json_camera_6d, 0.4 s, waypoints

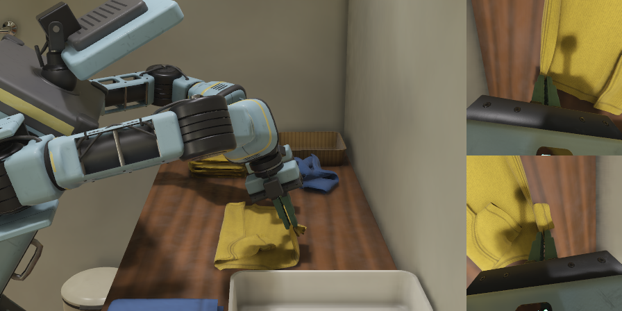R 121 141 1461, 37 90 24, 92 -32 -22, 4. L 127 104 1703, 37 90 22, -92 33 22, 3. Base. Camera 649, -2 -95 -30
{"right": {"position": [0.121, 0.141, 1.461], "rotation": [0.118, -0.305, 0.945, 0.921, -0.323, -0.219], "gripper": 0.004}, "left": {"position": [0.127, 0.104, 1.703], "rotation": [-0.124, 0.287, -0.950, -0.919, 0.328, 0.219], "gripper": 0.003}, "base": [0.000, 0.000, 0.000]}

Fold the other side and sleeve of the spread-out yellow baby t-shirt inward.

{"right": {"position": [0.087, 0.144, 1.465], "rotation": [0.118, -0.303, 0.946, 0.872, -0.424, -0.245], "gripper": 0.006}, "left": {"position": [0.111, 0.107, 1.705], "rotation": [-0.124, 0.289, -0.949, -0.859, 0.447, 0.249], "gripper": 0.005}, "base": [0.000, 0.000, 0.000]}
